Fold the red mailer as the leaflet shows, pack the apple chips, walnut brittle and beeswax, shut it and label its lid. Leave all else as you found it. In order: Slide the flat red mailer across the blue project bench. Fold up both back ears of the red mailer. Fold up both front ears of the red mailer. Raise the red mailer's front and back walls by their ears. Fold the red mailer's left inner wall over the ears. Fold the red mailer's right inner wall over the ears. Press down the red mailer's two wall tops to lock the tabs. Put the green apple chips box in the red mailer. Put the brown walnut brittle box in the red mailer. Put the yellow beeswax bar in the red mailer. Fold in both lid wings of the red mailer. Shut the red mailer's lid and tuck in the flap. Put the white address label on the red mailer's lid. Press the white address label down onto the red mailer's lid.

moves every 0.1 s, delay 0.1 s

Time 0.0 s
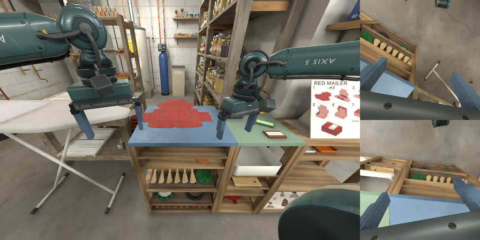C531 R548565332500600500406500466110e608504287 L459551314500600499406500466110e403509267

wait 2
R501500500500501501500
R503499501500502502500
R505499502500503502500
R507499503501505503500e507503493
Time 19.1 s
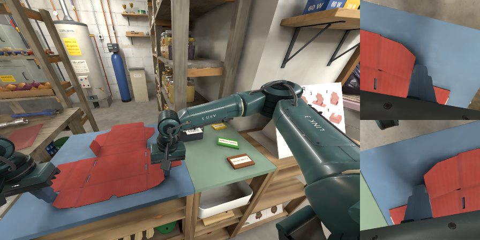C531 R489602320489599497404488475000e569532326 L404603298512599503404512475000e369542227

R482483495497500514500 L518483504504500487500
R475481493497500514500e504499499 L525482506504500486500
R468485491497500514500e495500501 L533486508503501486500e501497504
R467492491497500512500 L533492509502501488500
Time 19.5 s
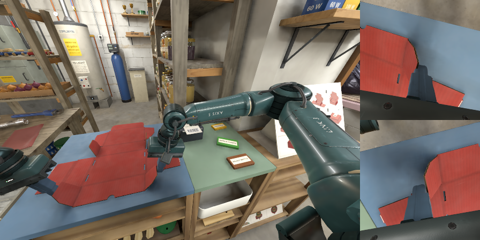C531 R480595318470595492408469476000e571532326 L413596300531595508408532476000e369541226

R473493493497500510500 L527492507503500491500
R478497494498500507500 L524498505502500493500
R479505495499500505500 L522505506501500494500
R479510495499500503500 L520510506501500496500
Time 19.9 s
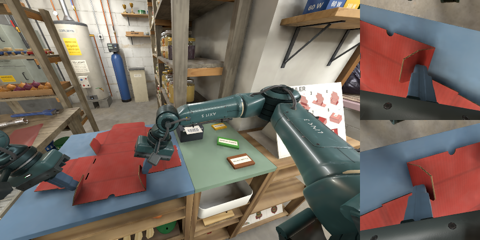C531 R469594315459591490412458477000e566535327 L424595303541590510412543477000e370542229

R481512495 L518512505
R484512496500500501500 L516512504
R488511497 L512511503
R492510498 L508509502
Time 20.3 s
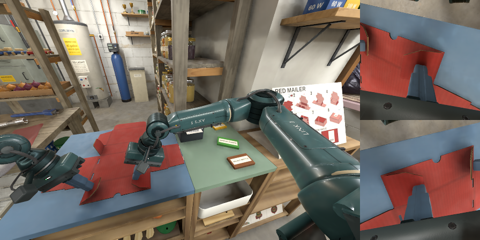C531 R462598313458590489413456477000e560537328 L430599305543590510413544478000e371543233

R496506499 L504506501
hold
hold
hold
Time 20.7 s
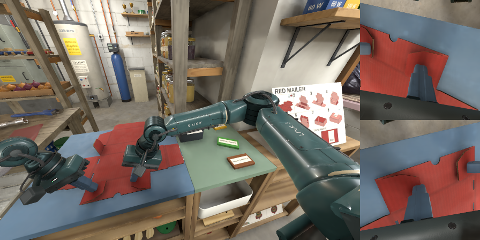C531 R460600313457590489413456477000e558539328 L432601305543590511413544478000e371544234

R504484501507503498540 L496482499499500503540
R507466501514505496540e497461494 L492464499498500506540e501480501
R509461501517506495540 L489461504499500508540
R509468502517506495540 L485469512498500509540
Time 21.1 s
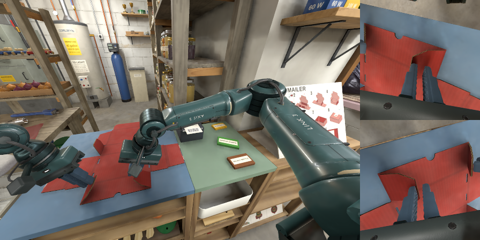C531 R463588314462592507410464476020e557525326 L428589306535593509410537477020e372538236

R508481503517504496540 L482478521497500508540
R508493502517503496540 L480486527497500508540
R507499502517503496537 L479493533497500509537
R507501502517503496500 L480498537496500509500
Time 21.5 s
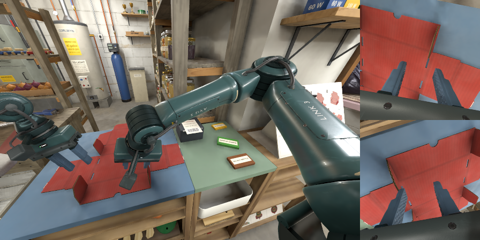C531 R467583315468589534406477474056e552515323 L420582317523597505406524476056e377533246

R507501502517503496500 L482503539495500508500
R507501502518503496500 L484506540494501508500e529495542
R507500502518502496500 L485507541494501507500e534498543
R507500501517502496500 L486507541494500507500e540501543
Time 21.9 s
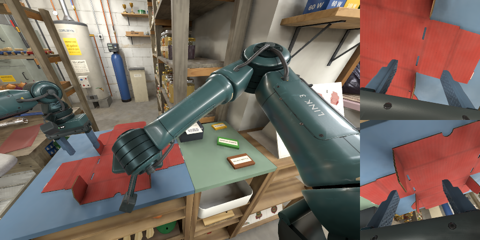C531 R469584315474580555405488473075e545511320 L413583333513599496404512475075e385532259

R506500501513502497500 L489507532495500506500
R505500500510502498500 L492506524496500504500
R504500500509502498500 L493505521497500503500
R503500500508501498500 L494504520498501504500
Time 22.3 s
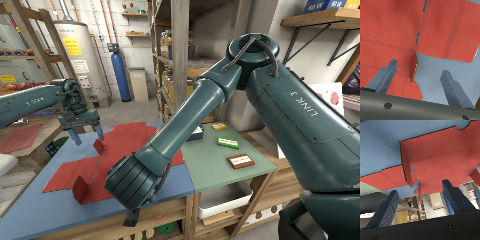C531 R472584316480567571403498475075e534508316 L409586347506599488403503475075e406534278

R502500500505501499500 L496503512
L498501504499500501500
R499500500500500500500
hold
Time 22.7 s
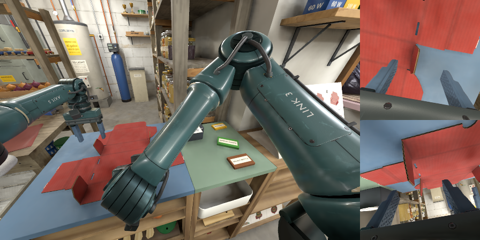C531 R472584316481564575403500475075e531507315 L408587350504599486403500475075e414536283

R501502501500500500460 L500502501501500500460
R505514503500500500460 L505512505501500500460
R510528506500500500460 L510524508500500500460
R508528506499500500460 L509526507500500500460
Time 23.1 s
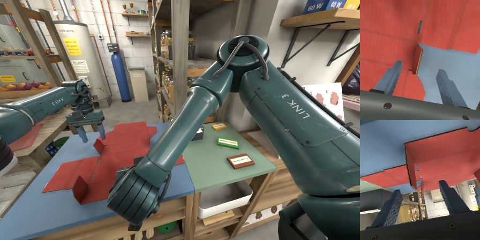C531 R475590317481564575403500475055e531511317 L410592352504599486403500475051e417539285

R502520502500500500460 L504519503500500500460
R499510499500500500460 L501509500500500500460
R499503499500500500463 L501503500500500500467
R499500500
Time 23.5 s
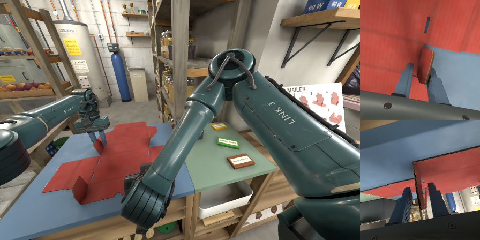C531 R475595318481564574403500475019e529514318 L411598352504599486403500475015e418542285

L501500501
R499500499
R499500499
L500500500
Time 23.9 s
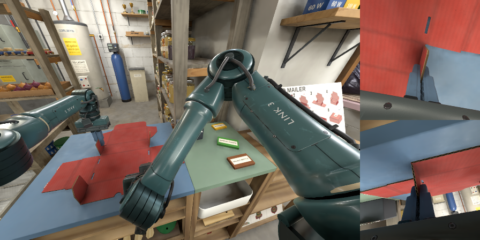C531 R475595317481564574403500475002e529514318 L411598352504599486403500476002e419542285

hold
hold
hold
R499499503492500498505 L500499501504500502505
R499497505485500496500 L501497499508500502500
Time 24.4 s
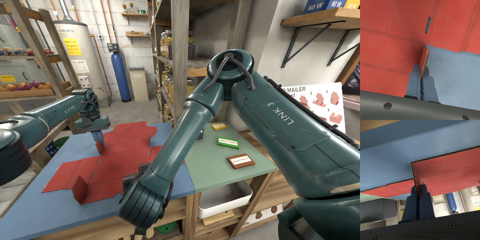C531 R474595317482565574403500475002e531514318 L411597352503599487403500476002e415540284

R499497505482500496500 L501496496510499502500
R498497504482500496500 L501496495510500502500
R498498504481500495500 L501496495510500502500
R499499504481500495500 L502496495511500502500
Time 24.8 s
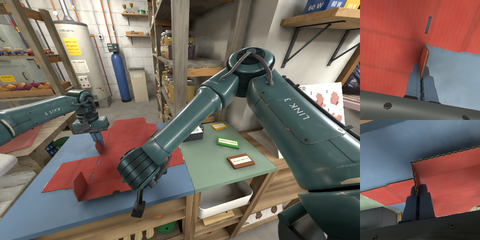C531 R474594319486582556403500475002e540513320 L412596351499600500403499475002e403537277

R499499504482500496500 L502497494511500502500
R499499503482500496500 L502497493511500502500
R499500503481500496500 L503497493511500502500
R499501502481500495500 L503497492511501502500
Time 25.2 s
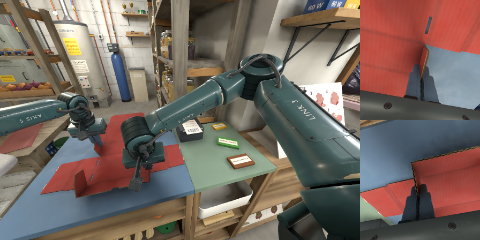C531 R473593321493596527403500475002e547518324 L412594348494598519403499475002e390533266

R499500502482500495500 L503497492511501502500
R499501502483500496500 L503497491510500502500e487493482
R499502502484500497500 L503498491510500502500
R499503502487500497500 L504498491511501502500
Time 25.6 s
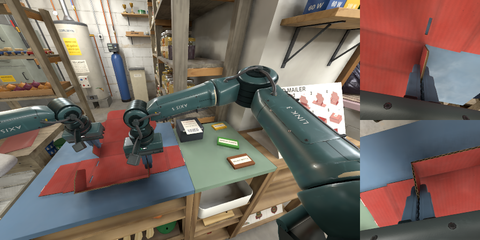C531 R473593322500600499403500475002e547525326 L413593345490593535403499475002e384531258

R498505504493500498500 L504498489512501502500
R497508507 L504498488512501502500
R497513509 L505499488512501503500
R497519510502502501505e496506501 L507500489512502502505
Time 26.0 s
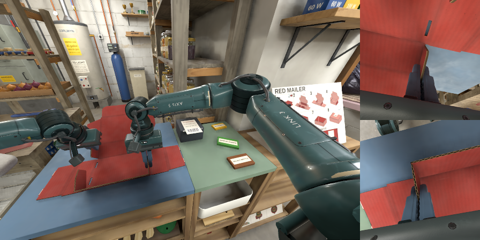C531 R473594323503599488404500474002e546527326 L413592341486585551403499474002e380531252

R497526508502502500505 L507501489511503502500
R498530503 L508502488510503502500
R499524499 L508503486507502501500
R500515496 L508504484503502500500
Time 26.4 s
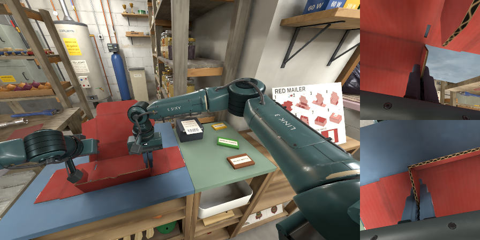C531 R472600326503599488403500474003e544530327 L414591337482573566403499474002e376534246

R500509496 L509508483500502499500
R499507498 L510513482
R498506498 L510518482497502499505
R498506498 L510523483496503499505
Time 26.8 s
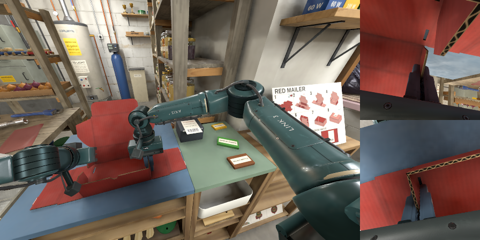C531 R473602325503599488403500474003e544531327 L416592331480568571404500473003e374536242

L508527487
L506528491
L504526495
L503523498
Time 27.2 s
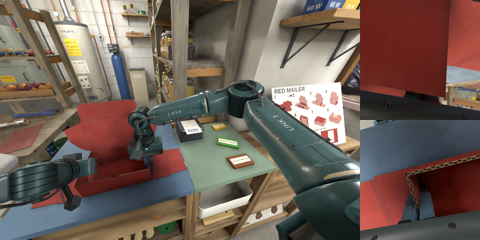C531 R473602324503599489403500474003e544531327 L418598325480568571404500474002e373540240

hold
hold
R498501500501501501529
R498497501502501501500
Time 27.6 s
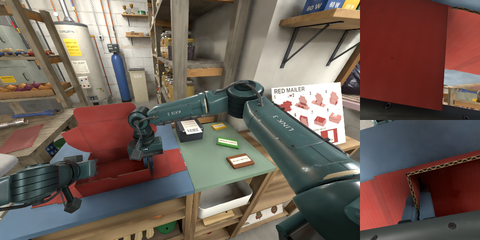C530 R473602324503599489403500474002e544531327 L418598325481568570403500474002e373540240

R499497505508500502500
R499498509513500503500 L502520499497502499500
R499500510514500503500
R498500511514499504500
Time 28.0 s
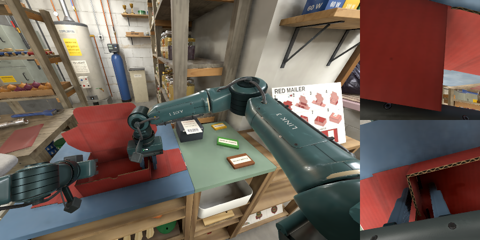C531 R472601326499600502403500475031e546527327 L418598325481569570403500474002e373540240

R498500510514499504500
R498499510514499504500
R499499510514499503500e499487496 L502519499
R499499510513500503500
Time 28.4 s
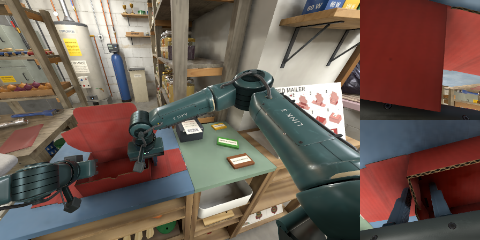C531 R472600330493597523404500473031e546522325 L418598325481569570403500474002e373540240

R498500506508500502500
hold
hold
hold
